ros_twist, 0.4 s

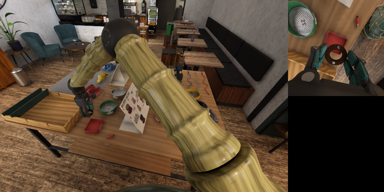R 797 198 189, -1 -1 -100, -95 31 0, 62. Base. Head -16 40. Camera 132 -23 817, 74 -21 -64, -27 -96 0

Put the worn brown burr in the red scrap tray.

twist: {linear: {x: 0.013, y: 0.045, z: -0.218}, angular: {x: 0.01, y: 0.00, z: -0.18}}
gripper: {position: 0.052}
cmd_vel: {linear: {x: 0.000, y: 0.000}, angular: {z: 0.000}}
head: {pan: 0.00, tilt: 0.00}
